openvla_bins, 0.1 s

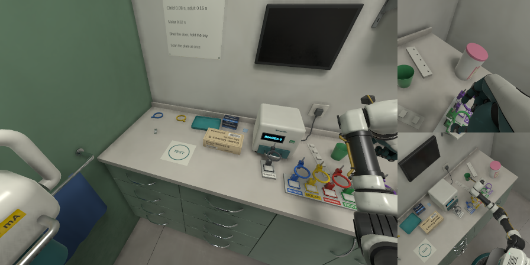R 622 75 580, 3 63 78, 98 12 -13, 24, tips 15 20 124, 15 74 125, 7 43 74, -10 40 66, -21 40 59. Base. Camera 669, 0 -77 -64

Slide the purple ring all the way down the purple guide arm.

120 124 129 128 124 127 63 128 128 128 128 128 128 128 128 128 128 128 128 128 128 128 128 128 128
